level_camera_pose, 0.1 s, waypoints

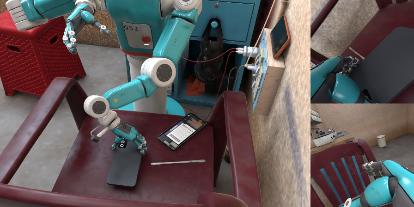R -132 285 503, 59 36 -73, -79 3 -62, 63, tips 10 -8 81, 14 69 82, 3 70 83, -8 70 80, -19 69 68. L -84 648 509, 2 99 -15, -99 4 15, 63, tips 10 13 78, 14 -73 80, 3 -73 80, -8 -73 79, -18 -67 68. Camera 1110, -1 68 74, 100 1 0
R467571376559536427421503438063t500500500i500500500m500500500r500500500l500500500 L479662377502599485401504515063t500500500i500500500m500500500r500500500l500500500

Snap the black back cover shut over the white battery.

R467571376558536427421503438063 L479662377502599485401504515061t500497500i500503501m500502501r500502501
